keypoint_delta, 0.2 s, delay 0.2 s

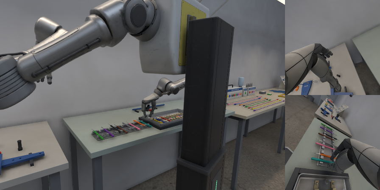R 41 337 1091, -5 100 -1, -96 -5 -26, 5, tips 16 36 134, 17 66 136, 6 47 80, -11 44 71. L -438 86 788, 0 100 0, 77 0 -64, 104, tips 9 10 133, 25 -112 135, 6 -113 135, -11 -113 131. Base. Camera 1261, 0 18 98, 100 -2 0

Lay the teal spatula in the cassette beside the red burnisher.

R485514494497500502497498482t500500500i500500500m500500500r500500500 L500500500500500499500500499 B500500500
